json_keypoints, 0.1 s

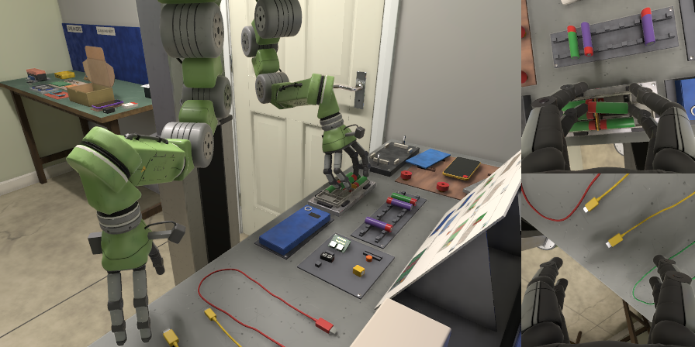R 220 -570 83, 3 2 -100, 58 -82 0, 126, tips 18 -74 147, 18 74 147, -18 74 147, -18 -74 147. L 385 37 71, 40 -2 -92, -34 -93 -13, 59, tips 18 38 147, 18 -37 147, -18 -38 147, -18 39 147. Base. Camera 638 -876 537, -46 77 -44, 87 50 -3
{"right": {"points": [216.2, -572.0, 202.5, 177.8, -510.3, 82.3, 262.1, -629.6, 82.8], "thumb": [18.4, -73.8, 146.7], "index": [18.4, 73.6, 146.7], "middle": [-18.4, 73.7, 146.7], "ring": [-18.4, -73.7, 146.7]}, "left": {"points": [336.7, 39.0, 180.9, 371.4, 0.2, 65.9, 398.2, 73.4, 76.1], "thumb": [18.5, 37.5, 146.8], "index": [18.4, -37.1, 146.8], "middle": [-18.4, -38.4, 146.7], "ring": [-18.4, 38.7, 146.7]}, "base": [0.0, 0.0, 0.000]}

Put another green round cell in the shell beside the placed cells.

{"right": {"points": [216.2, -571.9, 202.4, 177.9, -510.3, 82.1, 262.2, -629.6, 82.8]}, "left": {"points": [322.9, 28.0, 180.3, 363.0, -5.1, 65.2, 379.9, 70.9, 76.1], "thumb": [18.5, 37.6, 146.1], "index": [18.4, -37.1, 146.1], "middle": [-18.4, -30.4, 145.7], "ring": [-18.4, 30.8, 145.8]}}
